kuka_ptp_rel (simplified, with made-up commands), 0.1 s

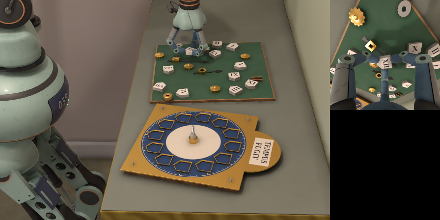R joints -24 31 108 -5 34 11, 419 193 38, -1 0 -100, 96 29 -1, 28, tips 0 -22 132, 19 11 132, -19 10 132. Torso joints 287. Base. Camera 597 -1147 781, -16 80 -57, 99 16 -5

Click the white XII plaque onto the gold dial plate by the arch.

PTP_REL {A1 2.73, A2 -0.22, A3 -0.13, A4 0.71, A5 0.19, A6 -0.38}
GRIP(12.8)
